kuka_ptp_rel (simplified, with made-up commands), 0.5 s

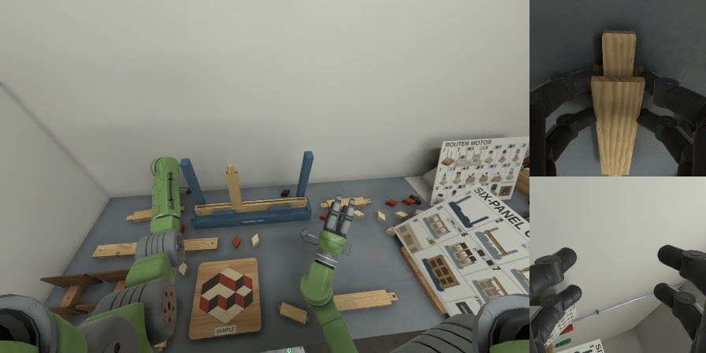R joints -19 -31 2 127 -104 -53 119, 450 -236 254, 82 -38 43, -39 17 90, 66, tips 18 -41 146, 18 41 146, -18 40 147, -18 -42 147. L joints 17 33 19 51 29 -126 37, 594 426 20, -5 25 -97, -98 -22 0, 31, tips 18 23 146, 18 -23 146, -18 -25 146, -18 24 146. Torso joints 723. Base. Head 0 45. Camera 114 1 713, 71 0 -71, 0 -100 0

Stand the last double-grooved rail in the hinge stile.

R: PTP_REL {A1 0.12, A2 -0.13, A3 0.02, A4 0.17, A5 -0.07, A6 0.14, A7 0.02}
R: GRIP(65.8)
L: PTP_REL {A1 0.43, A2 -4.02, A3 6.10, A4 4.05, A5 4.68, A6 -6.08, A7 2.65}
L: GRIP(15.6)
